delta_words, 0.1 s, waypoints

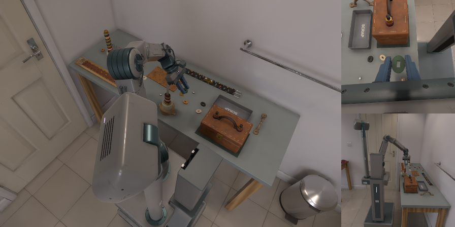R 101 860 743, 54 78 -32, -51 0 -86, 27. Base. Camera 1118, 3 82 57, 100 -3 0

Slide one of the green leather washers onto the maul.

R left 43 up 5 away 23 ccw 4 close 10 B500500500
